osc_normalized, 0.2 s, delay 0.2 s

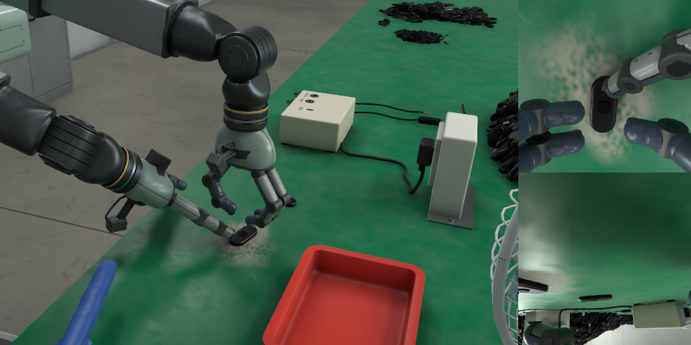R 565 113 20, 42 65 -63, -83 56 2, 126, tips 0 -76 145, 12 74 147, -12 74 147. L 644 92 34, 0 0 -100, -97 24 0, 26, tips 0 22 129, 12 -21 130, -12 -21 130. Camera 891 -609 475, -27 85 -44, 95 32 4

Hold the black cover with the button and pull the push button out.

[0.000, 0.000, 0.000, 0.000, 0.000, 0.000, -0.87, 0.000, 0.007, 0.006, 0.000, 0.000, 0.000, 0.000, 0.000, 0.000, -0.002, 0.001, -0.007, 0.000, 0.000, 0.000, 0.80, 0.000, -0.008, 0.000, 0.000, 0.018, 0.000, 0.000, 0.008, 0.000]
